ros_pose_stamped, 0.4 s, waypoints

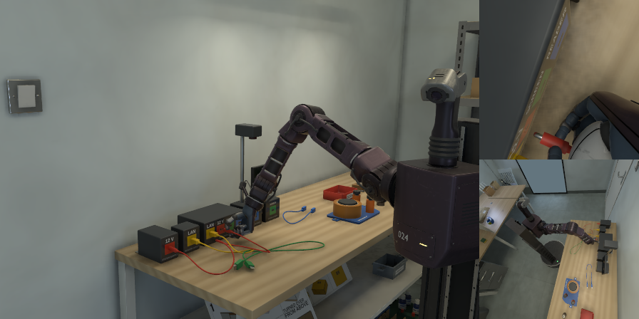R 344 -573 39, 92 1 -39, -38 -8 -92, 2, tips 15 28 90, 16 48 92, 5 38 53, -9 36 47, -18 35 43. Base. Camera 932 765 574, -42 -89 -20, -90 43 1
pose: {position: {x: 0.3441, y: -0.5731, z: 0.0392}, orientation: {x: -0.612, y: 0.565, z: -0.404, w: 0.379}}
gripper: {position: 0.0023}
thumb: {thumb_x: 0.0149, thumb_y: 0.0278, thumb_z: 0.0903}
index: {index_x: 0.0157, index_y: 0.0477, index_z: 0.0916}
middle: {middle_x: 0.0054, middle_y: 0.0378, middle_z: 0.0527}
ring: {ring_x: -0.0089, ring_y: 0.0357, ring_z: 0.0472}
little: {little_x: -0.0182, little_y: 0.0349, little_z: 0.0428}
base: {forward: 0.0000, left: 0.0000, turn_left: 0.000}

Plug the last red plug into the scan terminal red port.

pose: {position: {x: 0.3451, y: -0.5776, z: 0.0351}, orientation: {x: -0.612, y: 0.565, z: -0.403, w: 0.380}}
gripper: {position: 0.0000}
thumb: {thumb_x: 0.0158, thumb_y: 0.0328, thumb_z: 0.0888}
index: {index_x: 0.0165, index_y: 0.0424, index_z: 0.0887}
middle: {middle_x: 0.0054, middle_y: 0.0378, middle_z: 0.0526}
ring: {ring_x: -0.0091, ring_y: 0.0360, ring_z: 0.0472}
little: {little_x: -0.0179, little_y: 0.0349, little_z: 0.0427}
base: {forward: 0.0001, left: -0.0001, turn_left: 0.000}
